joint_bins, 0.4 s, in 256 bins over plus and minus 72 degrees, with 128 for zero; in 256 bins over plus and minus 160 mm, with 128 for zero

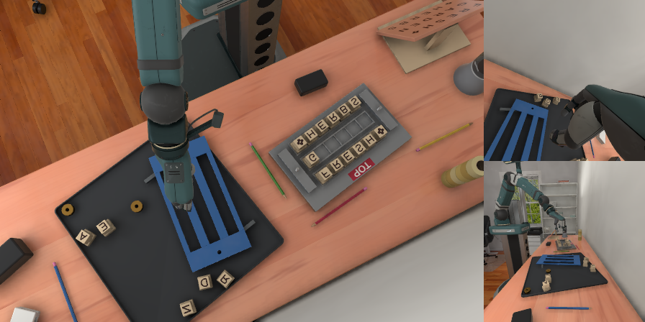R joints -65 33 94 16 1, 321 584 996, 0 1 -100, 44 90 1, 19, tips 16 23 124, 16 71 126, 6 43 74. Torso joints 637. Base. Camera 284 768 1849, -10 -22 -97, -90 44 0

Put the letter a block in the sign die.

133 133 125 126 129 76 127 122 128 127 133 128 128 128 128 128 128 128 128
